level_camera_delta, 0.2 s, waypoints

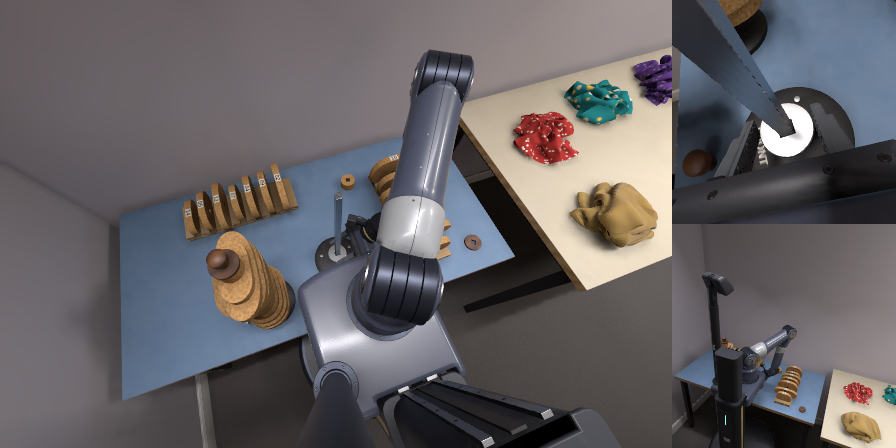R 5 812 283, -70 68 -22, -29 1 96, 58. Base. Camera 876, 0 91 42, 100 0 0

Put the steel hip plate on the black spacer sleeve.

R500503501499500499520
